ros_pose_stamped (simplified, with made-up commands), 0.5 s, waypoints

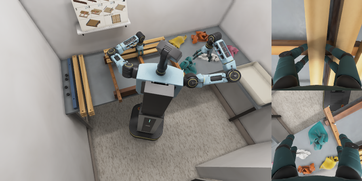R 362 -350 315, 0 0 -100, 0 100 0, 112, tips 19 -66 131, 19 66 131, -19 66 131, -19 -66 131. L 492 211 118, 0 1 -100, 88 47 0, 39, tips 18 27 130, 19 -28 131, -19 -28 131, -19 27 130. Base. Camera -550 83 1245, 47 7 -88, 17 -98 2
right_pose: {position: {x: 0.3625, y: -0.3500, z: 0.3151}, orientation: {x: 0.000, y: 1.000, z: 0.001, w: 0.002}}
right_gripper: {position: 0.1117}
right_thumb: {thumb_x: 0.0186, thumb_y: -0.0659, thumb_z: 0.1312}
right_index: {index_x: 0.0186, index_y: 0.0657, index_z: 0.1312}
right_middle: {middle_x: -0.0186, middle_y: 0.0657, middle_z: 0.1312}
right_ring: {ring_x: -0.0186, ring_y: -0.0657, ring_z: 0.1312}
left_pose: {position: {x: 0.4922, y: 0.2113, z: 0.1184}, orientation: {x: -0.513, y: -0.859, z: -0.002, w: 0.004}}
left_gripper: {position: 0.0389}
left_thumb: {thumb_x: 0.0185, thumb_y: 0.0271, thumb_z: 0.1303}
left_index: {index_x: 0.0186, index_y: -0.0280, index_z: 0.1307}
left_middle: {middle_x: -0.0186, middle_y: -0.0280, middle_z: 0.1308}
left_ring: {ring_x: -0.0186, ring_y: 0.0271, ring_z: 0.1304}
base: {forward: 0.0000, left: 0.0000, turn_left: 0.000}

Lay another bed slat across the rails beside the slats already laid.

right_pose: {position: {x: 0.3623, y: -0.3500, z: 0.3151}, orientation: {x: 0.000, y: 1.000, z: 0.001, w: 0.002}}
left_pose: {position: {x: 0.4909, y: 0.2113, z: 0.1161}, orientation: {x: -0.512, y: -0.859, z: -0.001, w: 0.001}}
left_gripper: {position: 0.0555}
left_thumb: {thumb_x: 0.0185, thumb_y: 0.0355, thumb_z: 0.1304}
left_index: {index_x: 0.0186, index_y: -0.0368, index_z: 0.1306}
left_middle: {middle_x: -0.0186, middle_y: -0.0365, middle_z: 0.1307}
left_ring: {ring_x: -0.0186, ring_y: 0.0356, ring_z: 0.1306}
